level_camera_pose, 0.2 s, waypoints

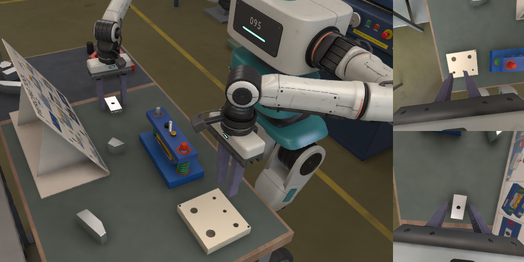R -231 763 1049, 0 100 0, -89 0 -45, 61. L 109 625 576, 0 100 0, -52 0 86, 33. Base. Camera 1634, 4 64 77, 100 -7 0
R442691512500600500411500455061 L527656394500600500448500586033 B500500500

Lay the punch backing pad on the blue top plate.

R442692512500600500411500455061
